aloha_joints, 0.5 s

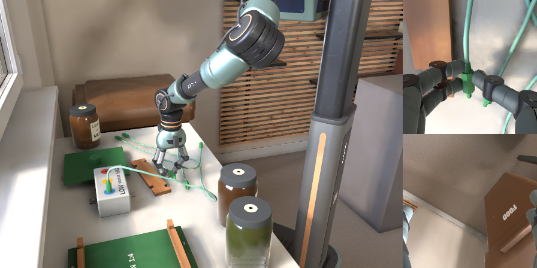R joints -51 146 112 118 -23 -58, 428 -365 255, 0 0 -100, 0 100 0, 126, tips 0 -75 146, 12 74 147, -12 74 147. L joints -40 53 101 46 -55 71, 232 472 41, 3 0 -100, -50 -87 -2, 6, tips 0 10 142, 12 -13 144, -12 -14 145. Torso joints 881. Base. Camera -359 1209 604, 50 -76 -42, -84 -55 1
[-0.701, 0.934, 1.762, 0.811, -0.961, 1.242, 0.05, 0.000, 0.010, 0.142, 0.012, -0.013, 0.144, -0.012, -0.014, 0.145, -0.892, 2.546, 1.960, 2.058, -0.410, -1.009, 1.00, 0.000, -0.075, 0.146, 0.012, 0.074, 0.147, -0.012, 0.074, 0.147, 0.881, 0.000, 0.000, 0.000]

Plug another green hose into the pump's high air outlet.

[-0.891, 1.106, 1.698, 1.060, -0.215, 1.306, 0.00, 0.000, -0.014, 0.126, 0.012, 0.008, 0.134, -0.012, 0.009, 0.134, -0.891, 2.543, 1.962, 2.052, -0.409, -1.005, 1.00, 0.000, -0.075, 0.146, 0.012, 0.074, 0.147, -0.012, 0.074, 0.147, 0.881, 0.000, 0.000, 0.000]
